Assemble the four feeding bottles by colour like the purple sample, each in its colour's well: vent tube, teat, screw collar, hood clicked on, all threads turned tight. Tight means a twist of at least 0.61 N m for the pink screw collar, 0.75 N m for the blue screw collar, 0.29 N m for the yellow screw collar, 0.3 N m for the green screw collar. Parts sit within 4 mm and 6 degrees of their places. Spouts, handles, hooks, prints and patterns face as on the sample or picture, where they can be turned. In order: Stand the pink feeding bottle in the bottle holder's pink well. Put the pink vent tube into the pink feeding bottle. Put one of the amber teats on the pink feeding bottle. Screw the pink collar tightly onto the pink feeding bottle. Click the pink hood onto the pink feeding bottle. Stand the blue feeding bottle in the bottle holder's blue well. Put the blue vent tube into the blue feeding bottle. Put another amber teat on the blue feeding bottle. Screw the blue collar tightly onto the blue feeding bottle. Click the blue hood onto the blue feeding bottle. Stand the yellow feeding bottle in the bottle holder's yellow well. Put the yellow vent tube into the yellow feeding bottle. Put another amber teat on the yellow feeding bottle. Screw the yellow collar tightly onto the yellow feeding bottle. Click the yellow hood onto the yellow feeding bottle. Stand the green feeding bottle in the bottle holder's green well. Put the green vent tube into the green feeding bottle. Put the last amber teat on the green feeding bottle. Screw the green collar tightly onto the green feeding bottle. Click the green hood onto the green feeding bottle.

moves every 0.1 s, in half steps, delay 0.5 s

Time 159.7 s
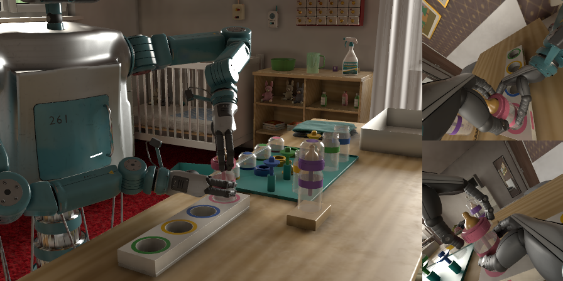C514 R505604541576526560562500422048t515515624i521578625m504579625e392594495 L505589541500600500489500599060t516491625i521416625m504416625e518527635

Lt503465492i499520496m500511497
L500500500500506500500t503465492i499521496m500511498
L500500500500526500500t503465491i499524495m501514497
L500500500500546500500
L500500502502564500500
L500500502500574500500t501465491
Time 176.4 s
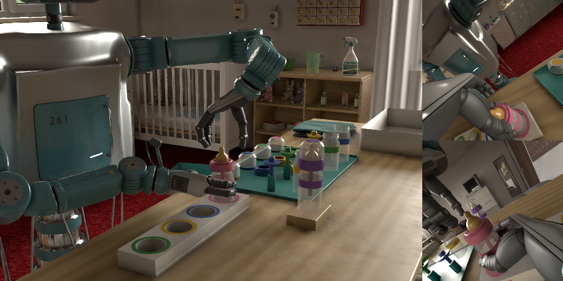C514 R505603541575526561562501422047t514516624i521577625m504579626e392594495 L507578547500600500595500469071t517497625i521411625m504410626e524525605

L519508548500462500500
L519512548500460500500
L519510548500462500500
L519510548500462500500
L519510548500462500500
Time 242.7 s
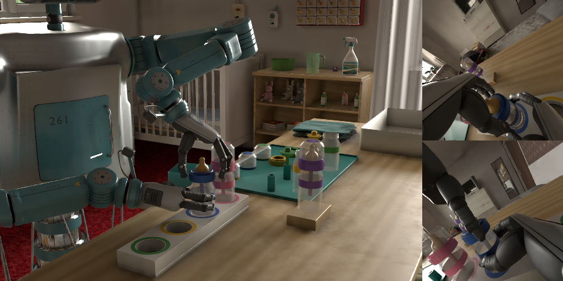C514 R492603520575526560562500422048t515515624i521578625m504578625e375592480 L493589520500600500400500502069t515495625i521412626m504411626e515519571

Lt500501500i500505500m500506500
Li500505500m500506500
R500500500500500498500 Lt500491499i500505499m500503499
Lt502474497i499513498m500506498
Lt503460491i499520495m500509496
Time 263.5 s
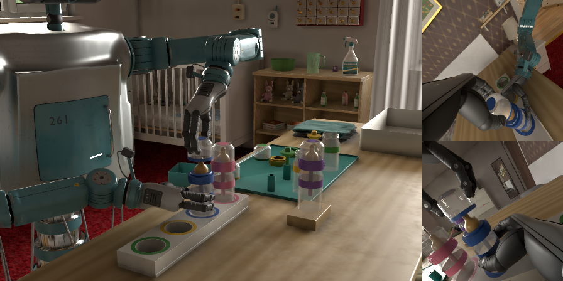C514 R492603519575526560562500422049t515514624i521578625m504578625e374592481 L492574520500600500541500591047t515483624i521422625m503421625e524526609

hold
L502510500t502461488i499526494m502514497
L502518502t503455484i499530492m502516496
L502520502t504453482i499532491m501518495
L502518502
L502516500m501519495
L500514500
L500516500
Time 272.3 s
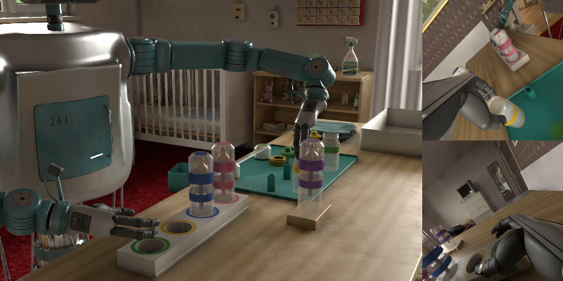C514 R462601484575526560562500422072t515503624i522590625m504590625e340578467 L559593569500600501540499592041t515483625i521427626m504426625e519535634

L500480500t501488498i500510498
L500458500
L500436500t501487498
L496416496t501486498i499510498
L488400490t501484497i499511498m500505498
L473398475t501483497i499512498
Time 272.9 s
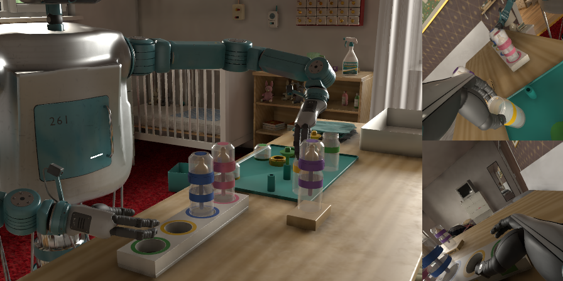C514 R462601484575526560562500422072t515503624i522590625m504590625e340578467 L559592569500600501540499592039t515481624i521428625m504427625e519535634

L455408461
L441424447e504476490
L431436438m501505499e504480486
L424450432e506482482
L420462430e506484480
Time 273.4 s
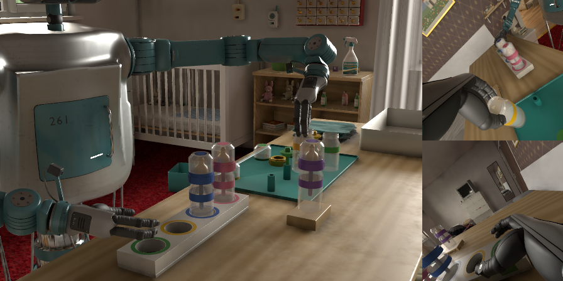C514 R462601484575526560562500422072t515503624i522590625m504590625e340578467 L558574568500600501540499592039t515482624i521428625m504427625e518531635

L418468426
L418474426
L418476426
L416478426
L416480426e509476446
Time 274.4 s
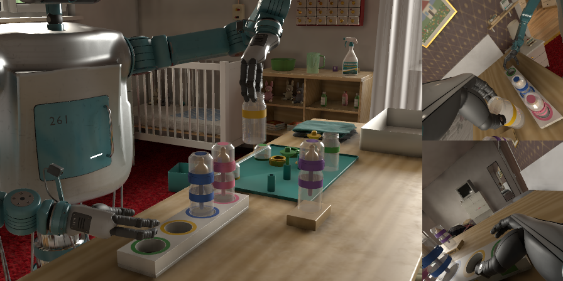C514 R462601484575526560562500422072t515503624i522590625m504590625e340578468 L520548535500600501540499592039t515482624i521428626m504427625e522522622

L418520428
L424540432
L439564445
L459586465e497526462
L480602484e502534482
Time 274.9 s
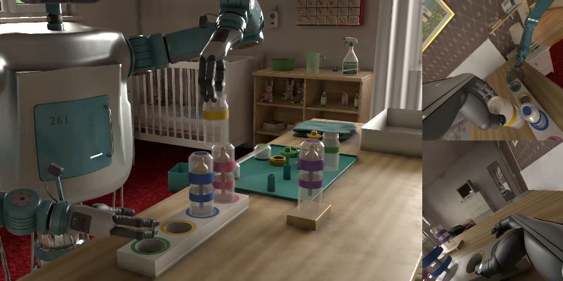C514 R462601484575526560562500422072t515503624i522590625m504590625e340578468 L498544515500600501540499592039t515482624i521428626m504427625e523514603

L494606496e506542494
L500594500
L500574502
L500552500
L500534500
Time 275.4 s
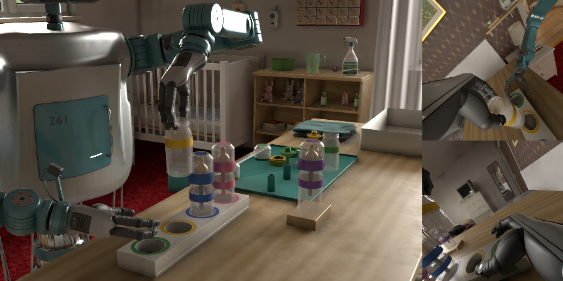C514 R462601484575526560562500422072t515503624i522590625m504590625e340578468 L480558499500600501541499591039t515482624i521428626m504427625e520516586

L502520500
hold
hold
hold
hold
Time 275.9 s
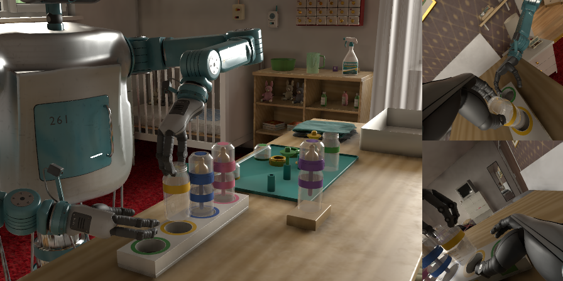C514 R462601484575526560562500422072t515503624i522590625m504590625e340578468 L479580499500600501541499591039t515482624i521428626m504427625e521526584

hold
L500510502
L500518502
L500524502
L500524500t503483497
L500526500
L498524500
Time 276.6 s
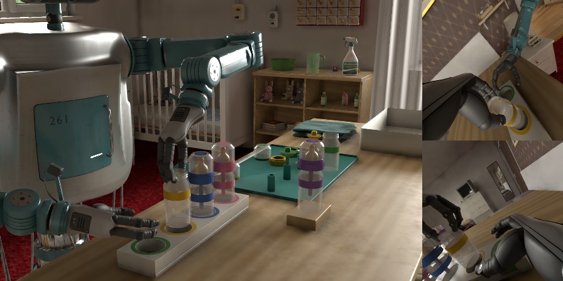C514 R462601484575526560562500422072t515503624i522590625m504590625e340578468 L479582499500600500541499591039t515482624i521428626m504427625e521527584

L500522500e500504498
L500518500
L500510500
hold
hold
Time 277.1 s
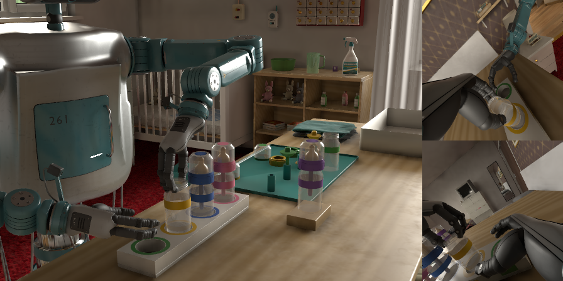C514 R462601484575526560562500422072t515503624i522590625m504590625e340578468 L479588499500600501541499591039t516482624i521428626m504427625e522530584

L500504500t500491499i500506499m500503500
Lt499500500i500501500m500501500
Lt500501500i500499500m500499500
L500502500t500501500i500498500m500498500
L500490500t501501500i500497500m500497500
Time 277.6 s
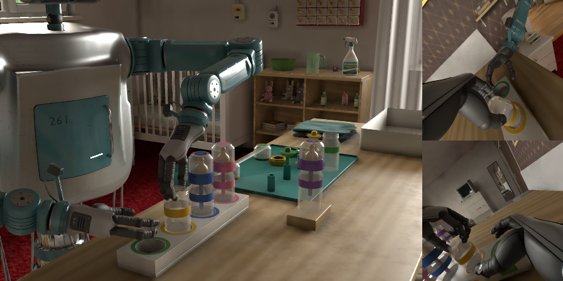C514 R462601484575526560563500422072t515503624i522590625m504590625e340578467 L479592499500600500541500591039t516482624i521428626m504428625e522531584

L500472500t501502500i500497500m500497500
L502448502t500504500i500494500m500496500
L506428506t499502500i500496500
L517420526500496500500t499500500
L531420547500494500500m500499500e509462558
L548436567500488500500e510470584
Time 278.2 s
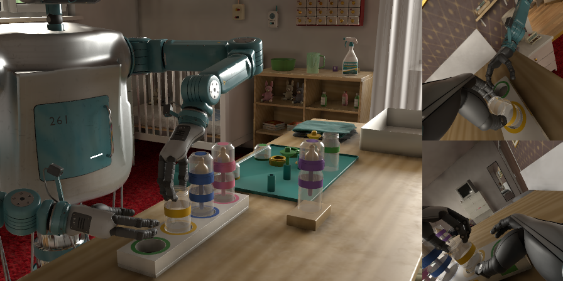C514 R462601484575526560562500422072t515503624i522590625m504590625e340578467 L479591499500600501541499591043t516484625i522426626m504426625e522531584

L558458581500484500500e508486600
L562480587500482502500e503500612
L564492590502482502500
L564500590502480500500
L564506592502480500500
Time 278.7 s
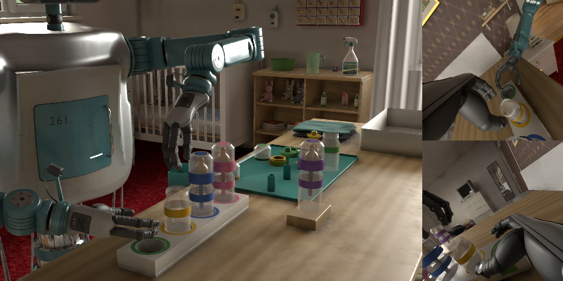C514 R462601484575525560563500422072t515503624i522590625m504590625e340578467 L483574504500600500538500592049t515486625i522421626m504422625e523523592

L564512592502480500500
L564514590500480500500
L564516590500480498500
L562516589502480498500
L564514590502480500500
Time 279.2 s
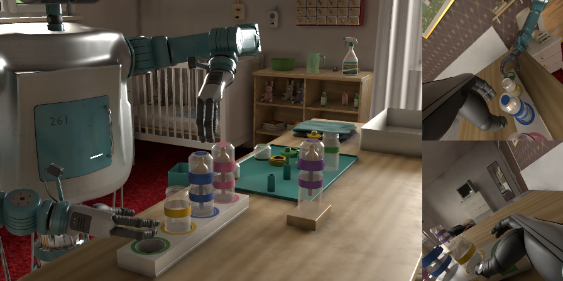C514 R462601484575526561563500422072t515503624i522590625m504590625e340578467 L499568527500600500523500597049t515486625i522421626m504421625e523523620

L564514590502480500500
L564516590500480500500
L564514590500480500500
Re500498500 L564514592502480500500e453518545
L564516590502482500500e457518535
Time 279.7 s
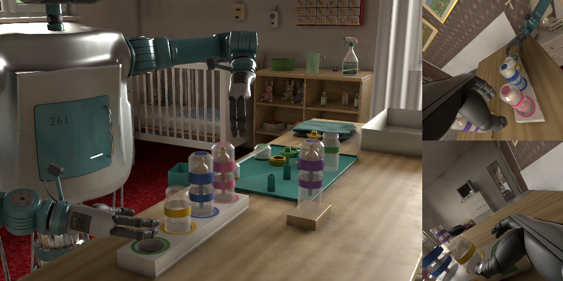C514 R462601484575526561563500422072t515503624i522590625m504590625e340578467 L516571551500600500504500600049t515486625i522421626m504421625e513530646

L564516590500482500500e463516529
L564516590500480500500
L564514590502480498500
L562514589502480498500
L562514589502480500500
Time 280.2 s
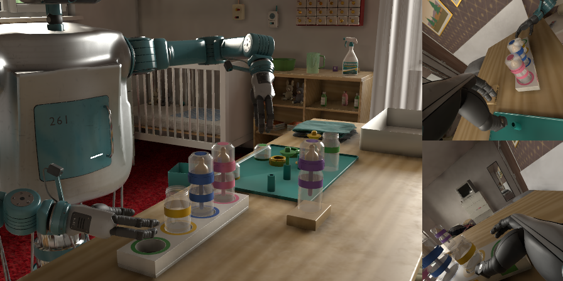C514 R462601484575525560562500422072t515503624i522590625m504590625e340578467 L533575575500600500486500599049t515486625i522421626m504421625e499534662

L564514590500480500500e494508506
L564516590500480500500e498510502
L564518592502480498500e504506498
L564518590502480498500
L564518588500480500500
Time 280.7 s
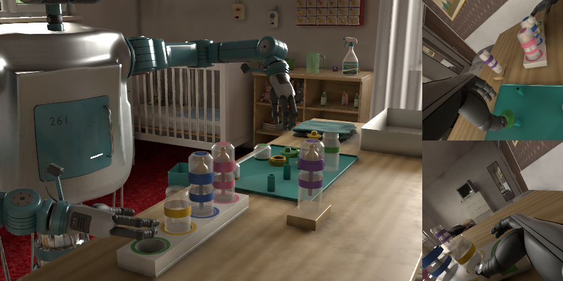C514 R462601484575526560562500422072t515503624i522590625m504590625e340578467 L550579599500600500469500595049t515486625i522421626m504421625e491537668

L560518585500482500500
L556520579502484498500
L545520563502488498500
L535518547
L523516531502496500500
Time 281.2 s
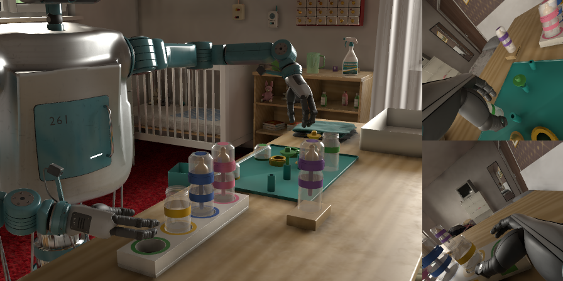C514 R462601484575526560562500422072t515503624i522590625m504590625e340578467 L567584623500600500452500588049t515486625i522421626m504421625e491538668

L514514516
L504508508
hold
hold
hold
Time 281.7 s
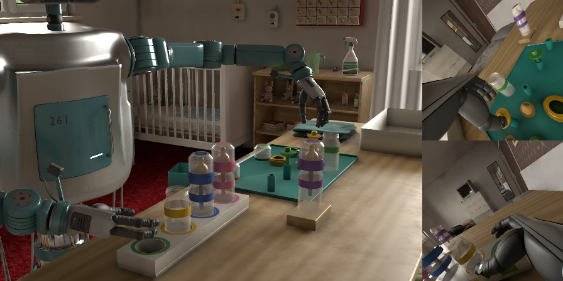C514 R462601484575526560562500422072t515503624i522590625m504590625e340578467 L580589642500600499442500581049t515486625i522421626m504421625e498537663

hold
L502506500t500494500i500507500m500506500
L502512500t500488500i500512500m500511500
L500514500t500488500i500512500m500512500
L500514500t500496500m500505500
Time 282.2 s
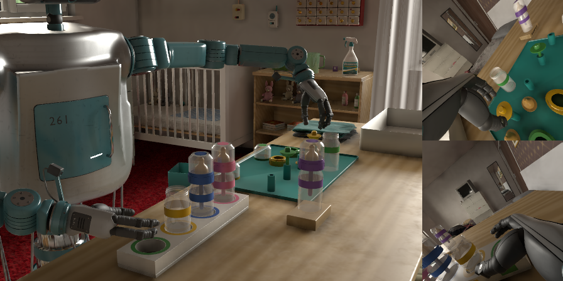C514 R462601484575526560562500422072t515503624i522590625m504590625e340578467 L582590644500600500441500581049t515486625i522421626m504421625e500536661

L500512500t500496500m500504500
L500512500t500497499i499503499m500501499
L500512500t500492498i499506498m500503499
L500510500t500498500i500501500m500501500
L500508500i500498500
L500508500
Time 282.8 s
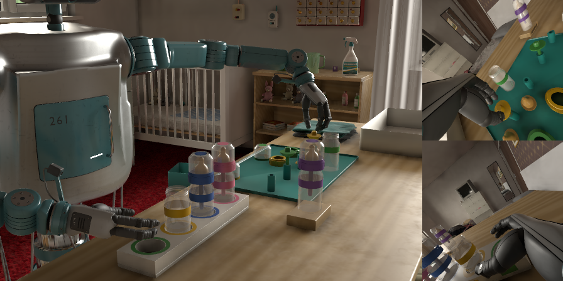C514 R462601484575526560562500422072t515503624i522590625m504590625e340578467 L582593644500600500441500581027t515475625i522433626m504433625e500537661

Li500498500
L500502500
hold
hold
hold
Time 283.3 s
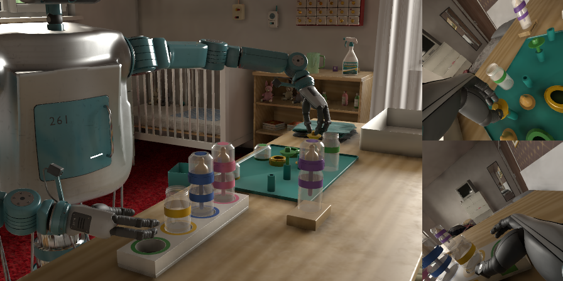C514 R462601484575526560562500422072t515503624i522590625m504590625e340578467 L582596644500600500441500581020t515471624i521436625m504435625e501537660

Lt500494500i500504500m500505500
hold
Li500505500m500505500
Lt500495500i500505500m500505500
Lt500499500i500505500m500505500
Lt500498499i500501499m500501499
Lt500494498i500502499m500501499
Lt501489496i500503498
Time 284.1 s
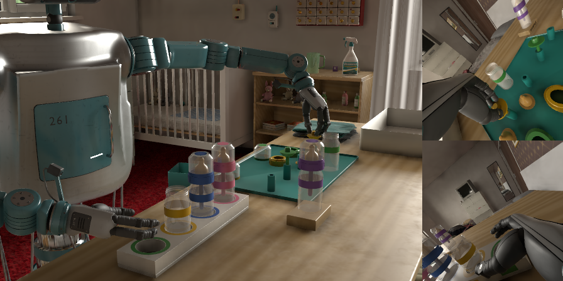C514 R462601484575526560562500422072t515503624i522590625m504590625e340578467 L582597644500600500441500581015t515468625i521437625m504438625e501537660

Lt501488496i500506498m500503498
hold
L500494500t500491497m501504498
L500482500
L500462502
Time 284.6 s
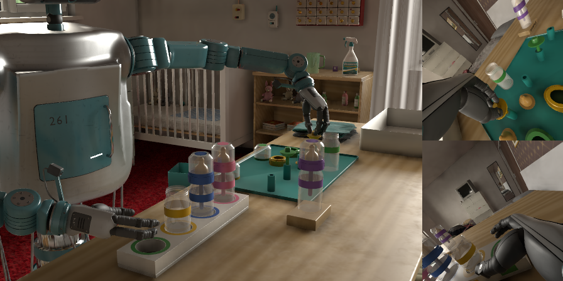C514 R462601484575526560562500422072t515503624i522590625m504590625e340578467 L582597644500600500441500581011t515467625i521440625m504441625e501537660

L500440500
L496422494
L488408484
L477406469e484498516
L465414451e480506518
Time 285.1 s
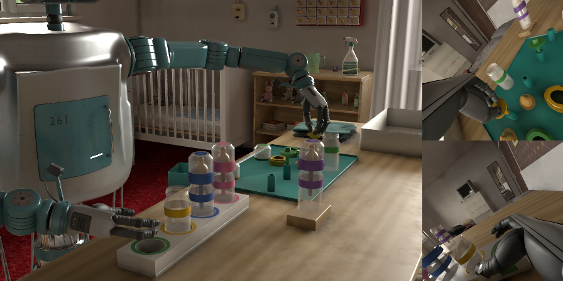C514 R462601484575526560562500422072t515503624i522590625m504590625e340578467 L582595644500600500441500580009t516464624i522440625m504440625e501537660

L456430433
L448446423
L442460417
L438468415
L438476413
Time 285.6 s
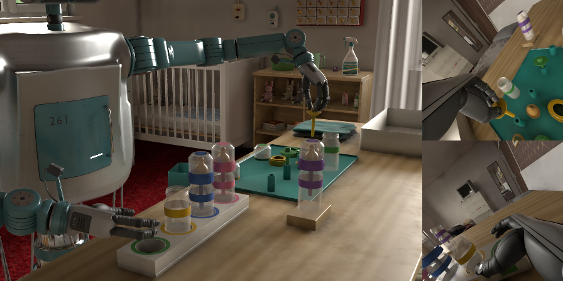C514 R462601484575526560562500422072t515503624i522590625m504590625e340578467 L579574641500600500441500581009t516465624i522440625m505440625e498535663

L438482411e496506504
L438486409
L438488409
L438490411
L436488410
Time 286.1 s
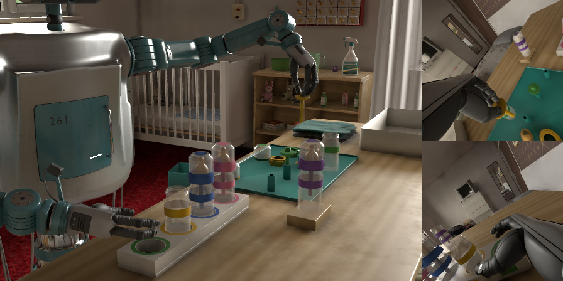C514 R462601484575526560563500422072t515503624i522590625m504590625e340578467 L565560621500600501441499580009t516465624i522440625m505440625e492536668

L438488411
L438490411
L438490411
L436488410
L436488410t501491498i499506498
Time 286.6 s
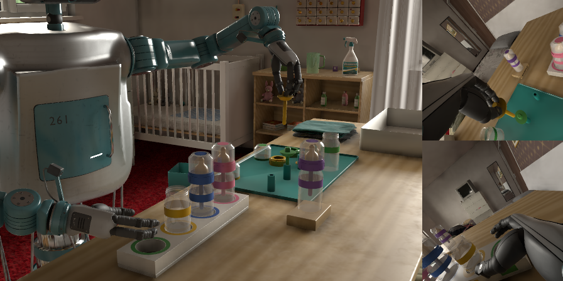C514 R462601484575526560562500422072t515503624i522590625m504590625e340578467 L549556597500600501441499580009t516465624i522440625m505440625e493535667

L438488411
L438490411
Re502500500 L438490411e554470415
L438490411e548464407
L438486411e542462399
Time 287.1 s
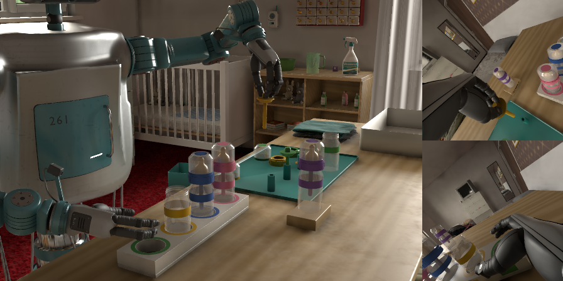C514 R462601484575526560562500422072t515503624i522590625m504590625e340578467 L532553573500600501441499581009t516465624i522440625m505440625e503531659

L436490410e535464391
L438490409498500500500
L438490411
L438494411
L436500410
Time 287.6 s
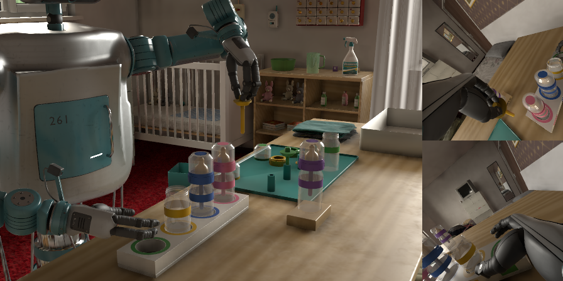C514 R462601484575526560562500422072t515503624i522590625m504590625e340578467 L516550550500600501441500581009t516465624i521440625m505440625e517524637

L436508410e485478386
L438520413e478482393
L442534417
L450554429
L461576445
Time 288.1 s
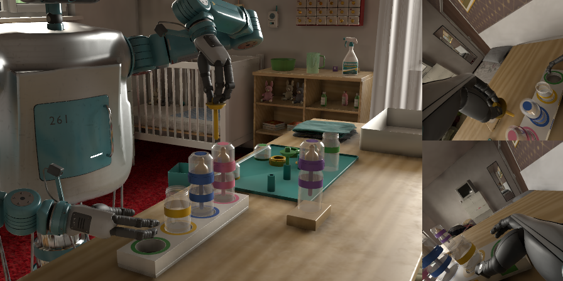C514 R462601484575526560562500422072t515503624i522590625m504590625e340578467 L499548526500600500441500580009t516465624i521440625m505440625e523515606

L477590465
L490596486e499546478
L496588498
L500570500
L500550500
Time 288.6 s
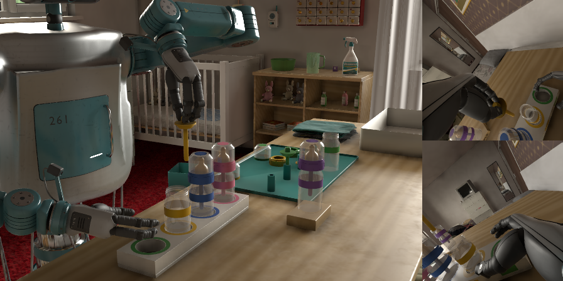C514 R462601484575526560562500422072t515503624i522590625m504590625e340578467 L483555504500600501441500580009t516465624i521440625m505440625e517513578

L500532500
L500518502
hold
hold
hold
